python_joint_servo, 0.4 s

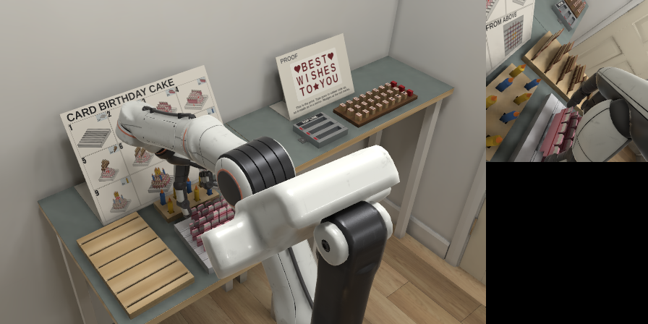R joints -2 27 85 -69 105 63, 596 -113 81, -27 2 -96, -4 -100 0, 64, tips 21 8 177, 21 123 178, 9 64 90, -14 60 80, -31 59 73. Torso joints 349. Base. Camera -234 387 973, 63 -46 -62, -59 -81 0
arm.servo_j([-0.029, 0.468, 1.488, -1.203, 1.841, 1.104])
arm.gripper.move(0.064)
arm.move_thumb(0.021, 0.008, 0.177)
arm.move_index(0.021, 0.123, 0.178)
arm.move_middle(0.009, 0.064, 0.090)
arm.move_ring(-0.014, 0.060, 0.080)
arm.move_little(-0.031, 0.059, 0.073)
torso.move(0.349)
base.move(0.000, 0.000, 0.000)

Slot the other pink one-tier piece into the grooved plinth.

arm.servo_j([-0.027, 0.464, 1.503, -1.191, 1.807, 1.126])
arm.gripper.move(0.049)
arm.move_thumb(0.021, 0.018, 0.177)
arm.move_index(0.021, 0.114, 0.178)
arm.move_ring(-0.015, 0.060, 0.080)
arm.move_little(-0.030, 0.059, 0.073)
